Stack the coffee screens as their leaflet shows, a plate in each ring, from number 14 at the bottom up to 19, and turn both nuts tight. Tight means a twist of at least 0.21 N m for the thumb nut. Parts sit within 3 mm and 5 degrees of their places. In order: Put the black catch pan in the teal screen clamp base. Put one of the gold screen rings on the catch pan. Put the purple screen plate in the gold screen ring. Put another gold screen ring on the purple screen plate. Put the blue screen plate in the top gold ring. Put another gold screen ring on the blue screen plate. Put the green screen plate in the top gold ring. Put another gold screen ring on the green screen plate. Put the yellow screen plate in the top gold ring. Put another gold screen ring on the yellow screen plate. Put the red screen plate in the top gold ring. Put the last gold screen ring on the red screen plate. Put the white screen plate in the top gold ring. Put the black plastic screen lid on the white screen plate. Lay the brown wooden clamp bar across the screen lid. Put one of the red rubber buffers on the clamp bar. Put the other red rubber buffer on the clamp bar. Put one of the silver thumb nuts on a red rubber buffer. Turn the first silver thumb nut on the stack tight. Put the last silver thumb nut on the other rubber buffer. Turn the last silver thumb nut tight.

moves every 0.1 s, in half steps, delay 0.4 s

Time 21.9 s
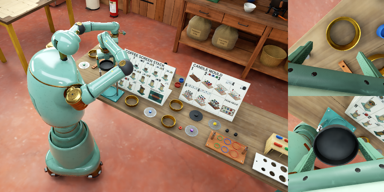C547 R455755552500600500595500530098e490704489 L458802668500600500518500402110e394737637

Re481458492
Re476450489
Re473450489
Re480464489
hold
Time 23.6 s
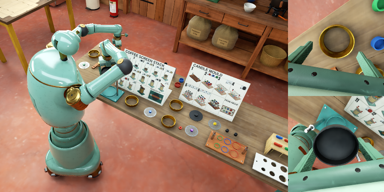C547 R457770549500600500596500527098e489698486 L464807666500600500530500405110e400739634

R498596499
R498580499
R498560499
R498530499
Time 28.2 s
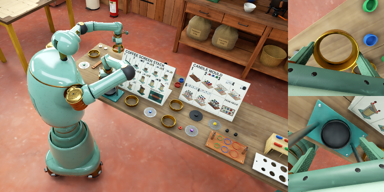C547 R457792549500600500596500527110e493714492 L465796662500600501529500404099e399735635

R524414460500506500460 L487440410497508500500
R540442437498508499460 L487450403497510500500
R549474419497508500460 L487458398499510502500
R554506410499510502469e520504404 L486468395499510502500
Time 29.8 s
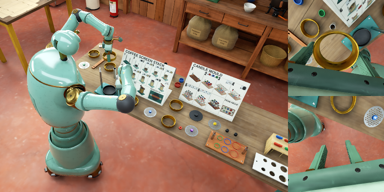C547 R491773496500600501600500507046e493707427 L456761583500600501501501400099e398706629

R555538408498512499500e462564442 L486486402497510500500
R556540407497510500500e463554447 L489488420498508499500
R551534416497508500500e464542461 L492492445
R542528431498508499500
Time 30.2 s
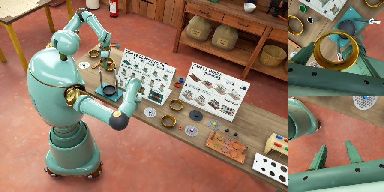C547 R502780480500600501600500501046e486717409 L453759563500600501494501400099e409699619

R526518454497506498500 L498500496499502502500
R512510479 L499500502
hold
R500500497
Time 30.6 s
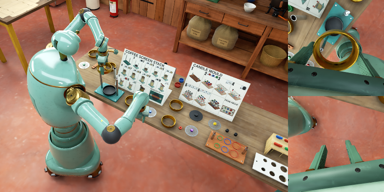C547 R514788459499600501600501493046e478729398 L451756546501600500488500401099e416694609

hold
hold
hold
hold
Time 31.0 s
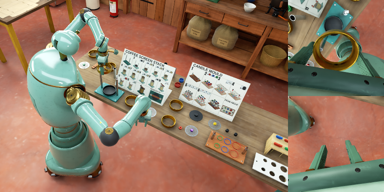C547 R517790455500600500600500491046e476731396 L451757546500600500487500401099e417694608

B501495508
B504485523
B507475540
B510468553
B512462563
B513459568
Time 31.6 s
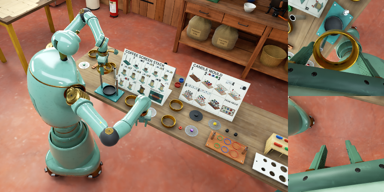C547 R517790456500600500600500492046e477731396 L451757546500600500488500401099e416694608

B514457570
R500500500 B513459566
B511464558
B508473545
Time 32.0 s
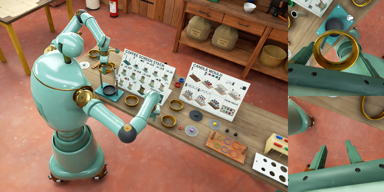C547 R530790465500600500600500504046e501731402 L453757547500600500500500400099e410694603

B505482530
B502492513
hold
hold
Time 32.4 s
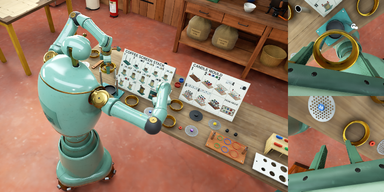C547 R548790484500600500597500524046e531731416 L456757548500600500520500402099e402694595

hold
hold
hold
hold
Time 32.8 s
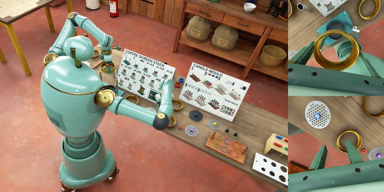C547 R553790491500600500595500531046e539731421 L457757549500600500527500404099e400694593

R524508489 L498526499
R553516475 L500556500
R573524466 L500580500
R588528460 L498594499
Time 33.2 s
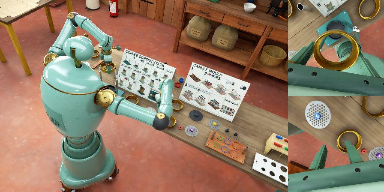C547 R553790491500600500595500531046e538731420 L457757549500600500527500404099e400694593

R593532456 L497602500
R593530456 L499602502
R595530458 L500602500e525578517
R596530456 L498600499500502497500e519576515
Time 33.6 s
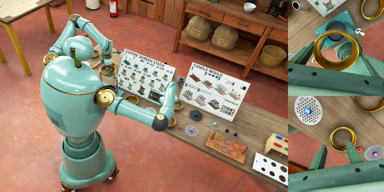C547 R562793487500600500595500531046e538733419 L457767549499600500527500404099e403699595

R595530458 L498582499e514562508
R591528459e518508545 L497560500
R580524464e518516545 L497534500
R558518475e515508542 L500508500
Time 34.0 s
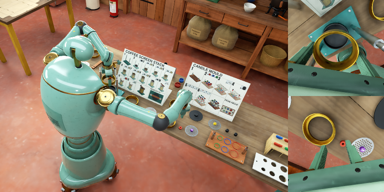C547 R583800478499600500595501530046e539733422 L457790550499600500527501404099e409714599

R531508486500498497500 L500498500
hold
hold
hold
